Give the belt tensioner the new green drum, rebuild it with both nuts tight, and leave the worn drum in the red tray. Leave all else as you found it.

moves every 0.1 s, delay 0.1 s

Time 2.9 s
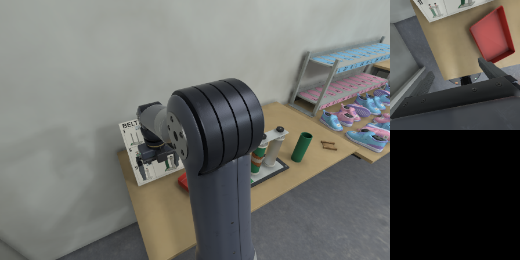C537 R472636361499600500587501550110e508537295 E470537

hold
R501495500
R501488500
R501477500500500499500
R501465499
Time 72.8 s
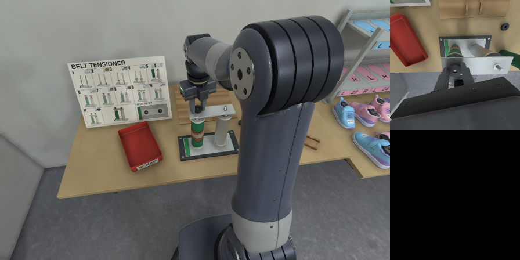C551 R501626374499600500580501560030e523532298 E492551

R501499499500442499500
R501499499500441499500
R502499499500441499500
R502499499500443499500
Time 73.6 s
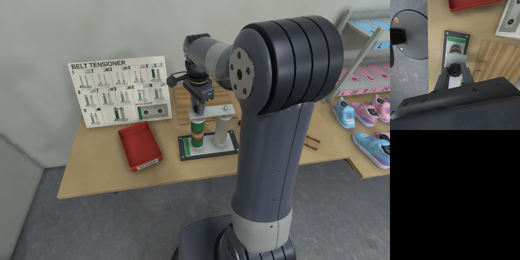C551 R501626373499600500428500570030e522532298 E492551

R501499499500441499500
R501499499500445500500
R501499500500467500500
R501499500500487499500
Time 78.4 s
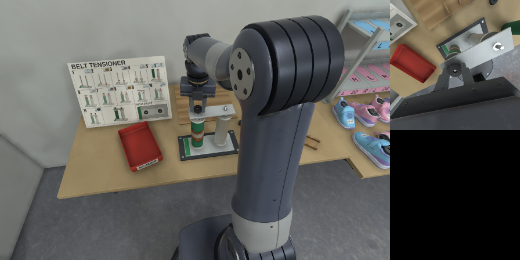C551 R501626373499600500599501514030e523532298 E492551

R501499499499441499500
R501499499499442499500
R501499499499443499500
R501499499499441499500
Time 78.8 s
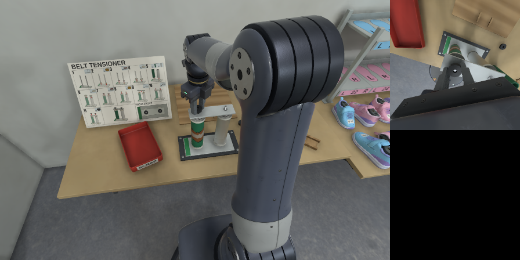C551 R501626373499600500553500585030e523532298 E492551

R501499499499443499500
R501499499500443500500
R501499499500442500500
R501499499499442499500
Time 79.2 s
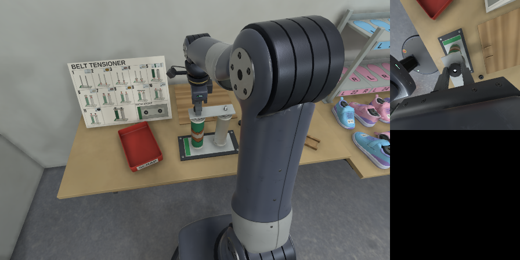C551 R501626373500600500470499595030e523532298 E492551

R501499499499442499500
R501499499499442500500
R501499499499442499500
R501499499500447499500
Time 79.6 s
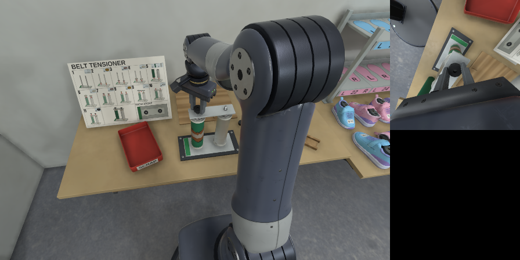C551 R501626373500600500408500540030e522532298 E492551

R501498499500465500500
R501497500
hold
R501499499500500500500
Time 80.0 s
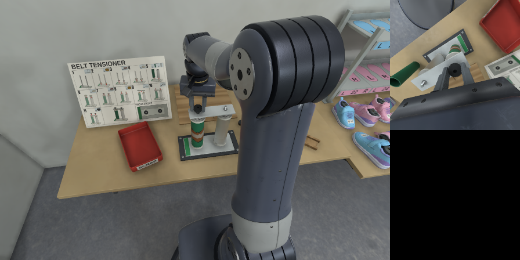C551 R501625373500600500400500510030e522532298 E492551

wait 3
R501488499
R499478500500501500500
R490475504500505500500
R479480510500509500500
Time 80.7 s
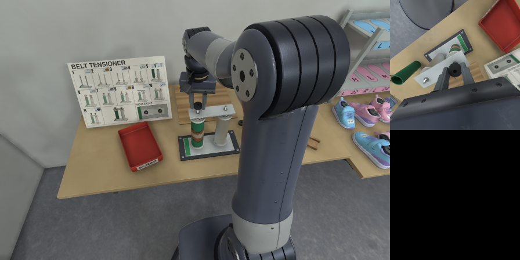C551 R501619374500600500401500512030e522532296 E492551

R466491516500515500500
R457503520500521500500
R456518520500524500500
R461531517501526501500
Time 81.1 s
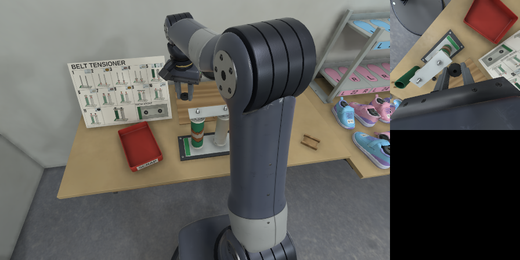C551 R487615380501600499407501536030e516535305 E492551

R468541515501528501500
R474547512501528501500
R481549509501527501500
R485552507501527500500
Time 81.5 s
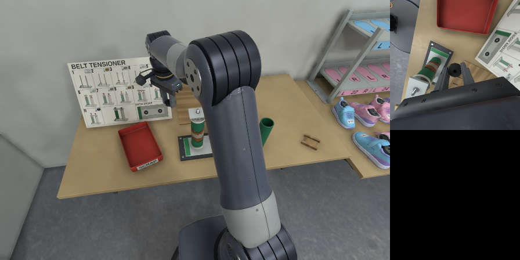C551 R472636387500600500429500570030e506547317 E492551

R489554505501524500500
R491555503501521500500
R494553502500515501500
R497552502500509501500
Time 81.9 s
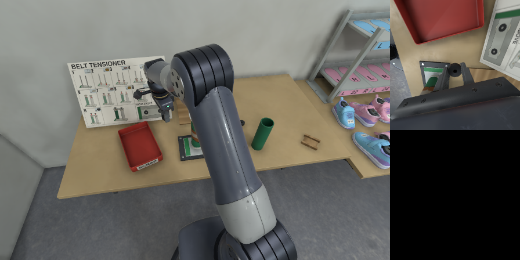C551 R467660389501600500457500590030e500557326 E492551

R499550501501505500500
R499541500
R500528500
R501515500
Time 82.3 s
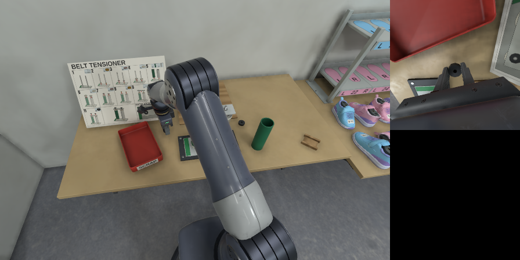C551 R466680390501600500462500593030e496567332 E492551

R501507499
R501504499
R501502499
hold
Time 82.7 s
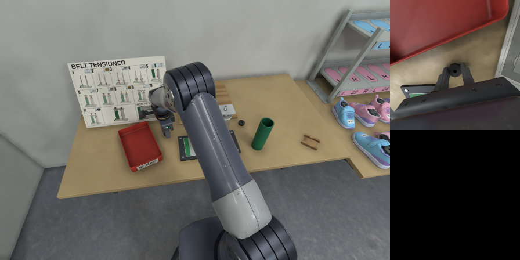C551 R466684390500600500462500593030e495568333 E492551

hold
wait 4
R501498500
hold
hold
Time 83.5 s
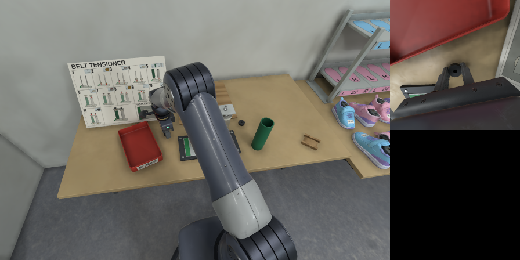C551 R466684390500600500462500593030e495568333 E492551

hold
R501500499500500501514
hold
hold
hold
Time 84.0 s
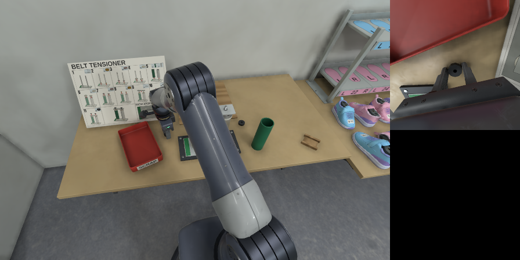C551 R466684390500600500462500593044e496568333 E492551

hold
hold
R501489499
R501477499500500500519
R502463499
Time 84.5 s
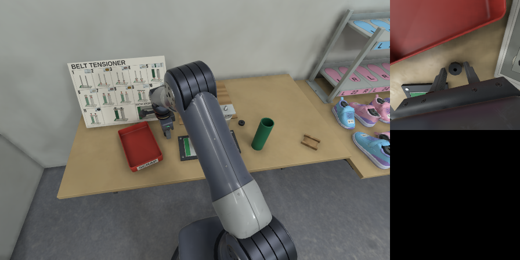C551 R466679390500600500462500593044e496565331 E492551

R502454499
R503448499500504500500
R504447498500511500500
R506447497500525500500
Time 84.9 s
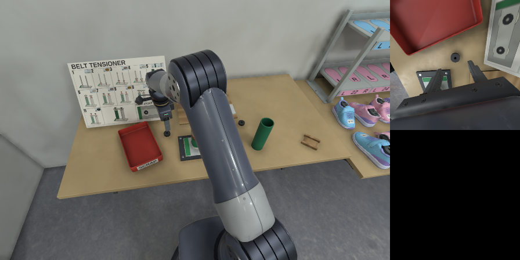C551 R467658390500600500469499595063e501555324 E492551

R508448497500539500500
R510450497500549500500
R511453496500552500500
R513455495500554500500
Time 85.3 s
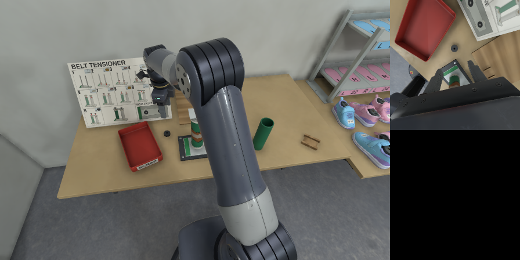C551 R470637389500600500534500594063e506547317 E492551

R515458495500554500500
R517462495500554500500
R519465494500554500500
R524468492500554500500
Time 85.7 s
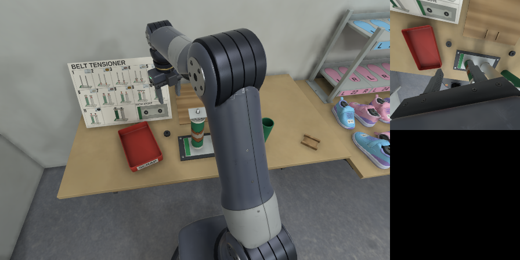C551 R477620387500600500592500540063e511541311 E492551

R528471491500554500500
R533477490501554500500
R537484488501554500500
R541493487500554500500
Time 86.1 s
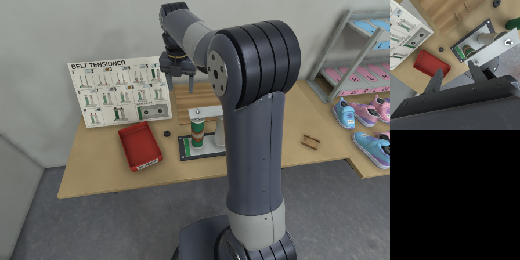C551 R490610383500600501592500462063e518535303 E492551

R543502487500554500500
R543512487500552500500
R540519488500548500500
R532523490500539500500
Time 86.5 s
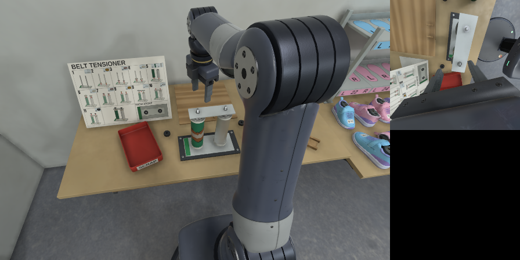C551 R508615377499600500539500408063e525532297 E492551

R522523493500527499500
R511525496500514499500
R504526499
R500522500
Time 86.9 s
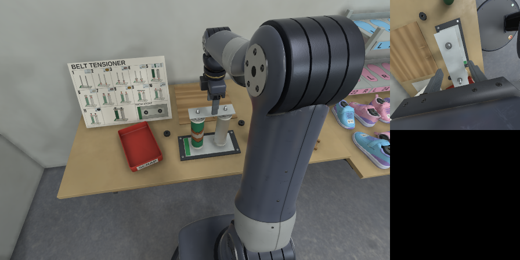C551 R516623374500600500515500401063e529530297 E492551

R500516500
R500508500
R501503499
hold
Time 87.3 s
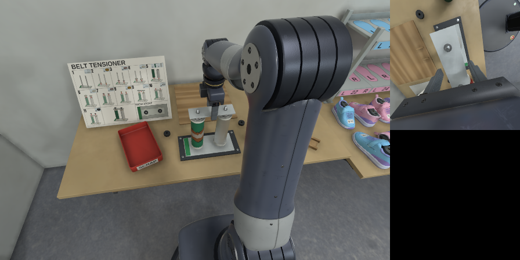C551 R514630375500600500515500401063e526533300 E492551

hold
R500499500
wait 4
R500500499
R500501499500500500473
hold
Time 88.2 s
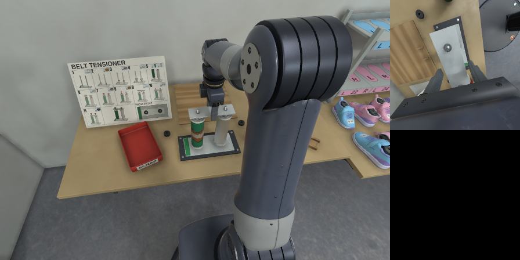C551 R514630375500600500515500401060e526533300 E492551

hold
hold
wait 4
R501497500
R501493500
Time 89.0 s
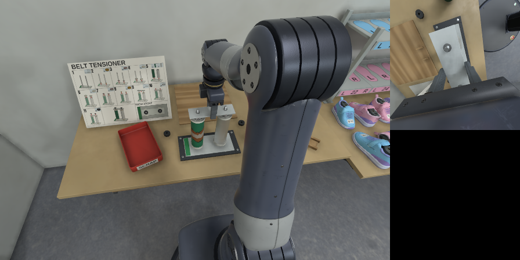C551 R514631375500600500515500401048e526533300 E492551

R501486499
R500481499
R500479499
R501477499
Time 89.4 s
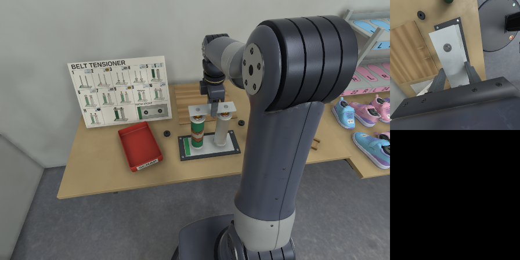C551 R514625375500600500515500401048e526532297 E492551

R504474499500499500500
R509471500500498500500
R518475500500497500500
R528480500500496500500
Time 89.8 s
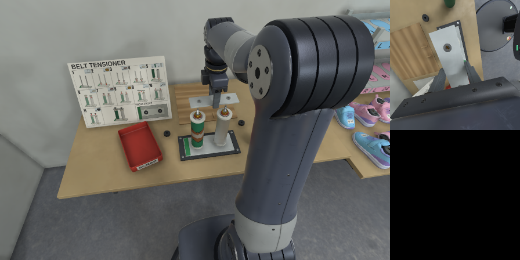C551 R517614376500600500517500401048e528531294 E492551

R538487500500495500500
R544494501500494500500
R547501502500493500500
R548507501500493500500
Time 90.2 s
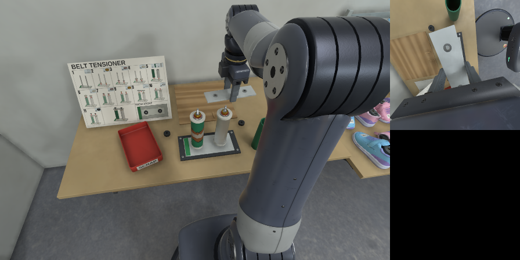C551 R533610376500600500525500403048e533530293 E492551

R547511501500493500500
R546512501500492500500
R547514502500492500500
R546516501500492500500
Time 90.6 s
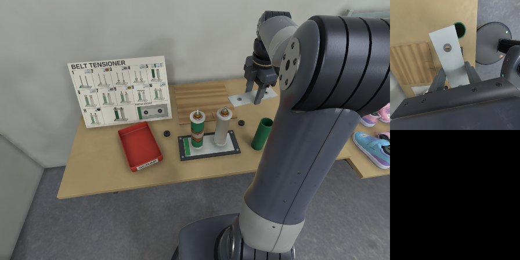C551 R554615377499600500536500407048e539532297 E492551

R545517501500491499500
R544519501500491499500
R543520501500492500500
R543521502500491500500
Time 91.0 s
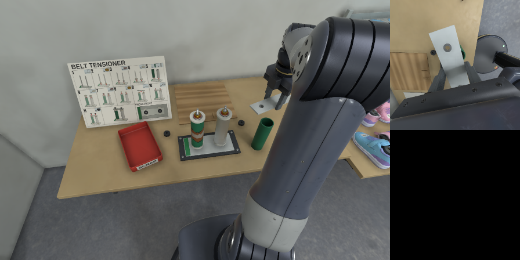C550 R576621383500600500552500414048e552532308 E492551

R542522502500491500500
R542523501500491500500
R540523501500492500500
R540525501501492499500
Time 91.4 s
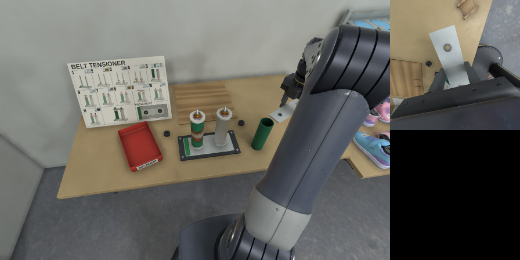C550 R594631384499600500563500422048e562538315 E492551

R539527501500492499500
R537526501500492500500
R536527501500492500500
R533527501501493500500
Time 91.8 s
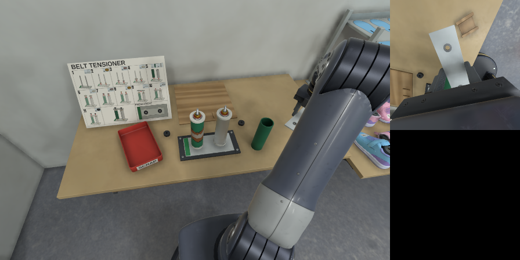C550 R611644385499600500572500430048e572547322 E492551

R529527501501494500500
R527528501500494499500
R525528501500495499500
R521527501500496500500
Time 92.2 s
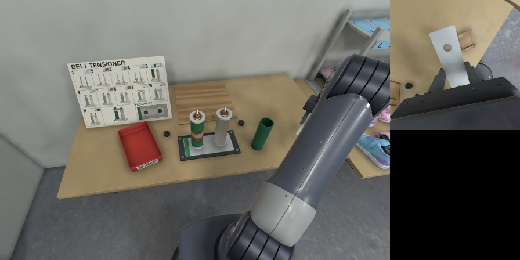C550 R624657386500600500578500438048e581557327 E492551

R517526499500496500500
R514527500500496500500
R509526500500497499500
R505524499500497500500
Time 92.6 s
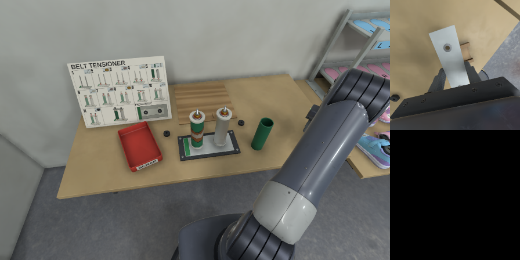C550 R631669387500600500582500442048e586566330 E492551

R502518499
R500512500
R499508500
R499505499
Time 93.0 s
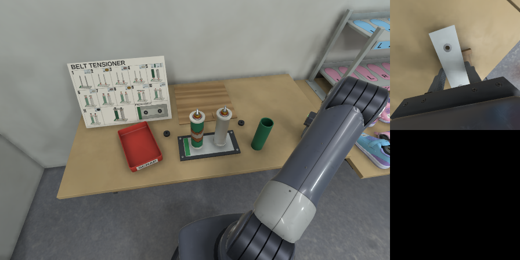C550 R632678387499600500583500444048e588571332 E492551

R500501499
hold
hold
hold
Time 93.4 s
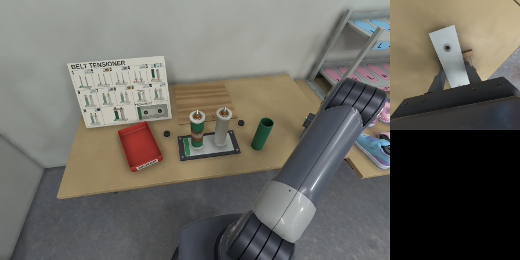C550 R632679387500600500583500444048e588571332 E492551

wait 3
R498499499
hold
hold
R498499499500500500500
hold
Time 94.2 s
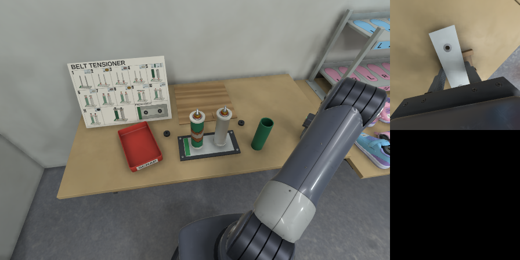C550 R632679387500600500583500444048e588571332 E492551

R499500499500500500514
hold
hold
hold
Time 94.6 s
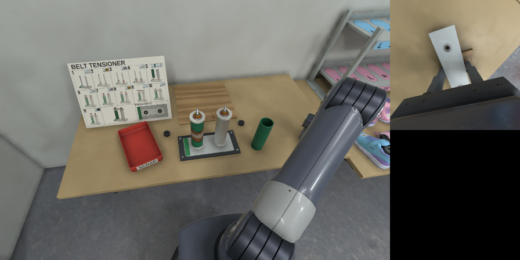C550 R632679387500600500583500444061e588571332 E492551

hold
hold
R500489499
R499477499500500500511
R494463499500498500500
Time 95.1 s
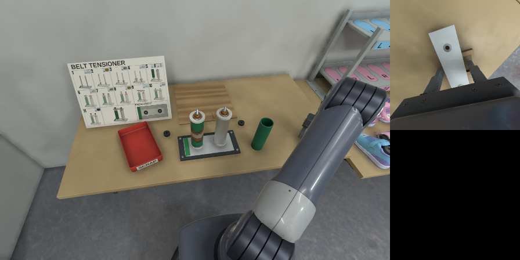C550 R632676387500600500583500444062e587568331 E492551

R488453499500495500500
R479449498500494500500
R471451497500494500500
R464454497500493500500
